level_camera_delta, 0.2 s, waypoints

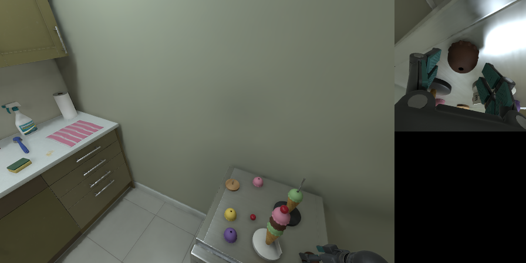R 469 803 287, -14 89 44, -96 0 -29, 78. Base. Camera 850, 0 56 83, 100 0 0

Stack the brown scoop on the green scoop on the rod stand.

R497515508500500500500 B500500500
